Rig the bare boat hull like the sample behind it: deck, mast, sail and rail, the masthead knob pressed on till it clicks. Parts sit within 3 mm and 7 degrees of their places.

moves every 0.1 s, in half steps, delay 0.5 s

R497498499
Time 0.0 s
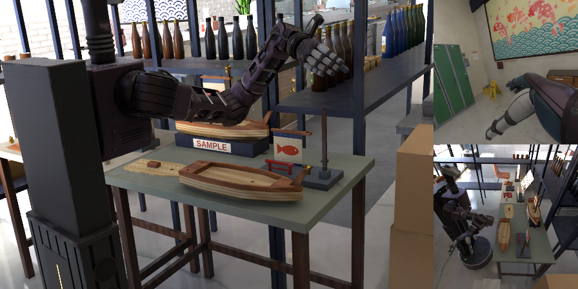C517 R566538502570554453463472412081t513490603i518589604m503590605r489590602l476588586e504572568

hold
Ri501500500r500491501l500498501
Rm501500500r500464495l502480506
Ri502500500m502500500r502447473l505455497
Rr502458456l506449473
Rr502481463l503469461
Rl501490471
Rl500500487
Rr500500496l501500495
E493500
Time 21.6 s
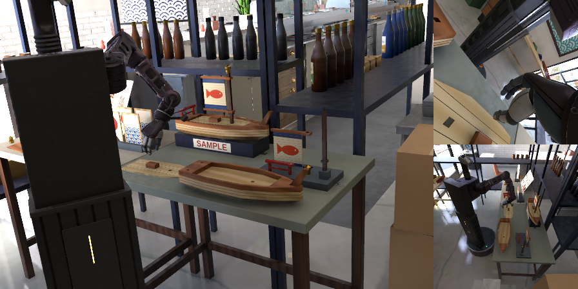C517 R430628661478596515443500418042t512511605i520565606m506566606r492534555l482533550e412532674

R495534508
R496522502
hold
hold
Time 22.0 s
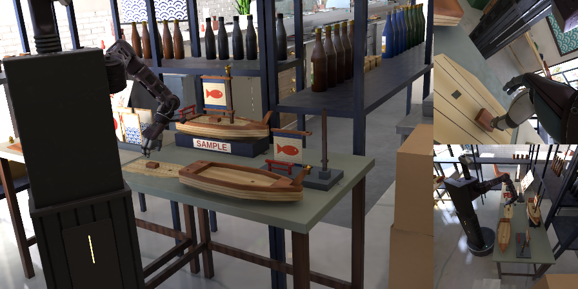C517 R428635674478597514444499417058t512504605i520575606m506574605r492534555l482533550e410538675

hold
R497508501t500505500i500496500m500495500
R494520506
R493530507501498498500i500496500m500495500
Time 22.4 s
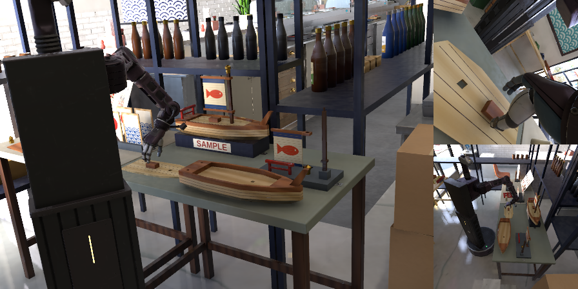C517 R427641676478597514445499417058t512504605i520575606m506574605r492534555l482533550e411545675

R493534507t500504500i500496500m500495500
R494530506t500504500i500495500m500495500
R495522504t500504500m500495500
R497510501t500504500i500495500m500495500
Rt500504500i500495500m500495500
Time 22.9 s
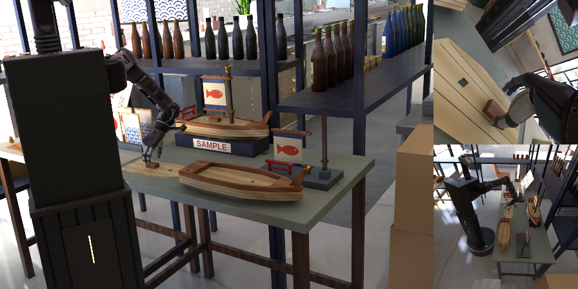C517 R427642676478597514445500417053t512506605i520573606m506572605r492534555l482533550e411547675

Rt500504500i500494500m500495500
Rt500504500i500494500m500495500
Rt500504500i500494500m500495500
Rt500499500i500493500m500495500
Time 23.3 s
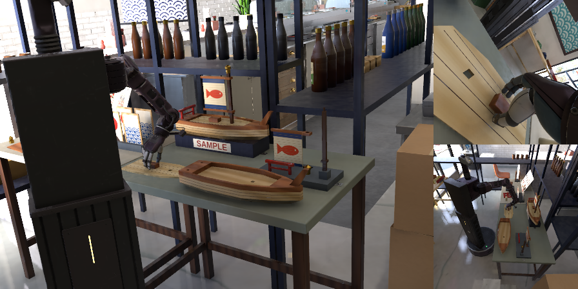C517 R426648678479597514445500416043t512511605i520567606m506566605r492534555l482533550e411552675

Ri500493500m500495500
Ri500492500m500495500
Ri500492499m500499500
Ri500492499
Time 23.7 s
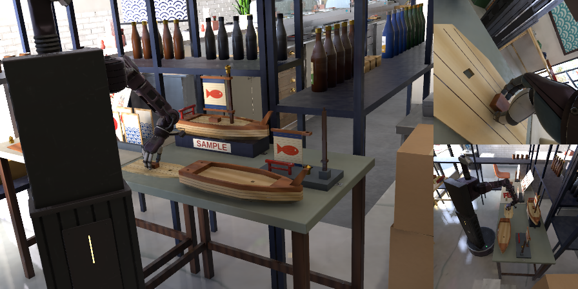C517 R426649678479597514445500416033t513515605i520562606m506559605r492534555l482533550e411553675

Ri500493500
Rt501510498i499495498m499495498l500500499
Rt501519496i498492497m499491497r500500498l500500498
Rt502526493i498489495m499489495l501500498
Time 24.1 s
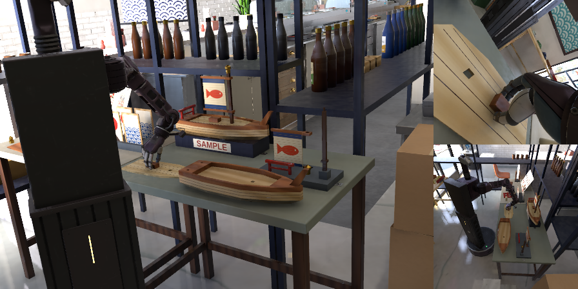C517 R426649678479597514445500416028t512514605i520556606m506553606r492534555l482533550e411553675

Rr500500498l501500498
Ri498487495m500489495r500500498l501501498
Rr500500498
Rr500500498l500500498
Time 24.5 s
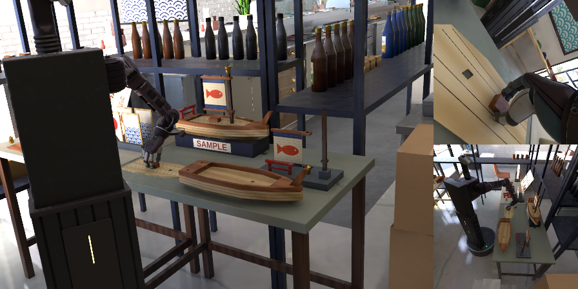C517 R426649678479597514445500416025t513514605i520551606m505552605r492534555l482533550e411553675

hold
Rr500500498l500500498
hold
R498490499r500500498l500501498e506490501
R499480497
R499472497t502521495i498489496m499490496r499501498
R499470497t501517496i499491497m499492497l500501499
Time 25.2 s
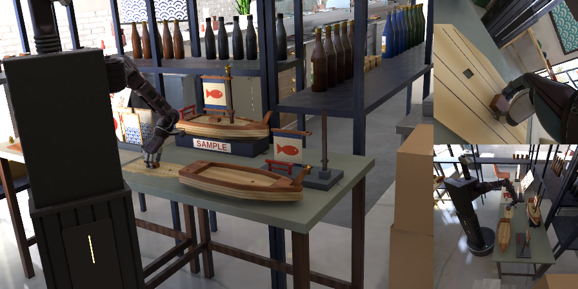C517 R426649678479597514445500416023t512516604i520551605m506551605r492534550l482533545e411553675

R498470499t501519496
R498476499t502521495i498489496m499490496r500501499
R498484499t502523494i498488496
Rt502525493m500489495r500501499
hold
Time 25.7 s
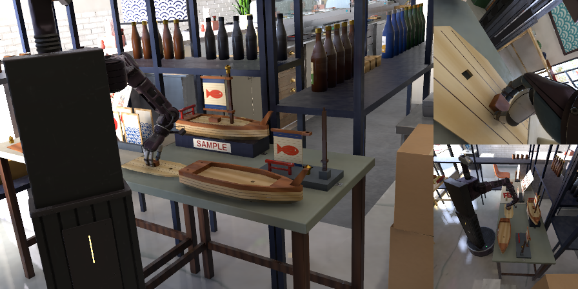C517 R426646678479597514445500416023t512516604i520551605m506551605r492534548l482534544e411550675

hold
hold
R500484496
R500468493
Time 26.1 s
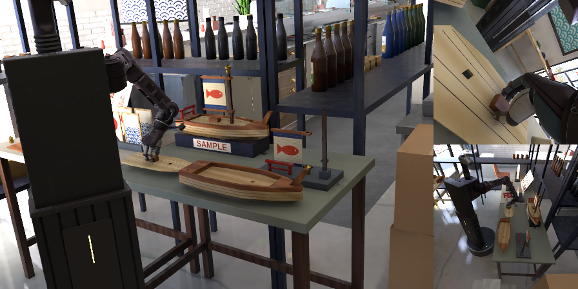C517 R426642678479597514445500416023t512516604i520551606m505551605r491535547l482535543e410546675

R501454479e499452497
R502448463500502500500e496444495
R506442438e500438493
R509438418t503525493i497488495
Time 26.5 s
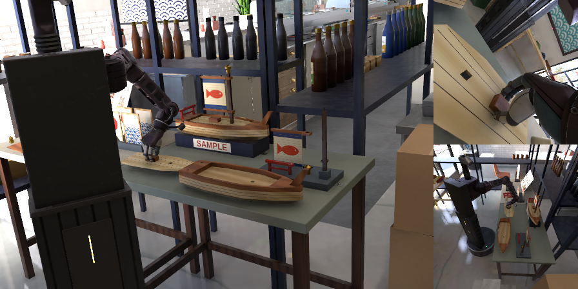C517 R426641678479597514445500416023t512516604i521551606m506551605r491536547l482535543e410546675

R513440404501500503500
R520444400501502503500
R538456398e538466493
R554472402499502502500e560484498
